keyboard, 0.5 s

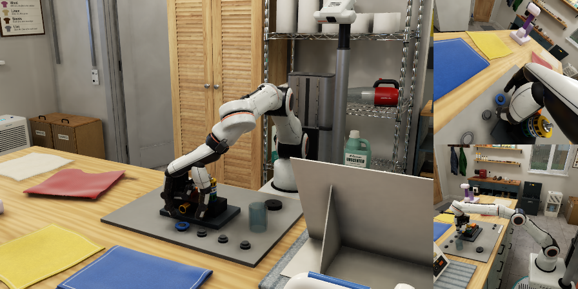R -94 511 1084, -3 100 -9, -97 0 24, 31, tips 22 31 177, 21 103 178, 9 62 105, -14 57 94, -30 55 84. Base. Camera 578, -1 29 96, 100 2 0

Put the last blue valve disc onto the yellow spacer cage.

> a13 f16 w3
